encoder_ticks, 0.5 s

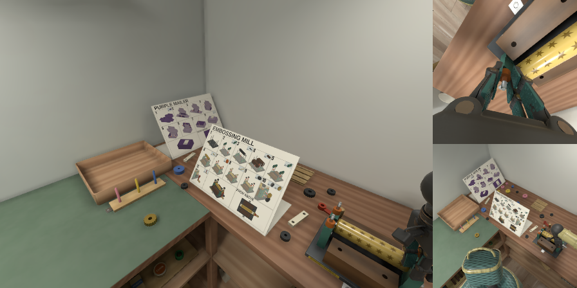R joints 124 50 61 125 100 86 -39, 598 -217 134, 6 -18 -98, 95 32 0, 19. Torso joints 594. Base. Camera 126 49 598, 74 48 -47, 55 -84 0
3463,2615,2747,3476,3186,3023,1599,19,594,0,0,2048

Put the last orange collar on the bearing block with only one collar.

3462,2615,2747,3477,3185,3022,1600,35,594,0,0,2048
